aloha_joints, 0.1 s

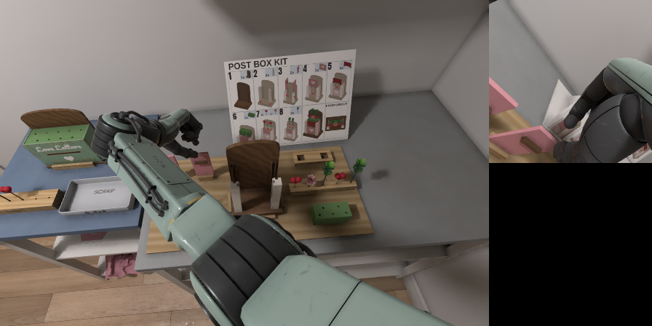R joints -28 39 49 -46 -74 45, 744 184 980, -4 -41 -91, 96 -28 9, 10, tips 19 36 149, 21 76 150, 8 52 90, -13 48 79. Torso joints 815. Base. Camera 283 143 1506, 56 -12 -82, -28 -96 -5
[-0.494, 0.676, 0.860, -0.807, -1.298, 0.781, 0.08, 0.019, 0.036, 0.149, 0.021, 0.076, 0.150, 0.008, 0.052, 0.090, -0.013, 0.048, 0.079, 0.815, 0.000, 0.000, 0.000]

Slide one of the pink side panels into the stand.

[-0.494, 0.673, 0.865, -0.806, -1.295, 0.778, 0.09, 0.019, 0.035, 0.149, 0.020, 0.076, 0.150, 0.008, 0.052, 0.089, -0.013, 0.048, 0.079, 0.815, 0.000, 0.000, 0.000]
